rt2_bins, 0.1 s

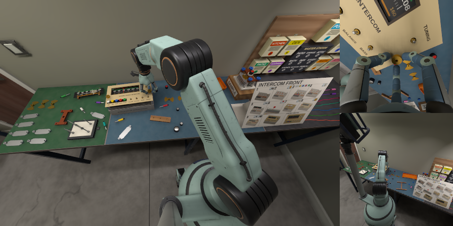R 554 296 130, 0 -1 -100, 59 -80 0, 30, tips 0 -24 146, 20 12 146, -20 12 146. Base. Head -5 60. Camera 35 204 713, 50 -4 -87, -9 -100 0

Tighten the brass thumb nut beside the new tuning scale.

0 128 128 127 129 128 170 200 128 128 128 128 128 128 128 128 128 128 128 128 128 128
